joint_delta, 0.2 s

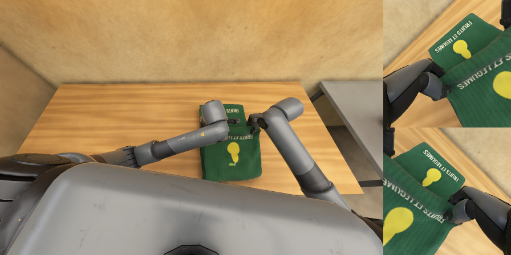R joints 0 40 -20 126 32 -91 26, 432 -238 126, -35 -6 -93, 92 18 -36, 2, tips 14 45 123, 25 62 125, 6 65 124, -14 57 119. L joints 19 13 -58 113 8 -108 76, 392 -33 123, -36 -6 -93, -91 -18 36, 2, tips 17 -43 121, 25 -61 125, 6 -61 126, -13 -54 122. Torso joints 755. Base. Head 9 62. Camera 113 10 691, 46 7 -88, 16 -99 0

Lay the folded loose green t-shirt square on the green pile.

R515496496485504498499498t508537477i498477490m500487495r500499499 L503499511491510508493498t505469482i498525489m500514494r500501499 B500500500
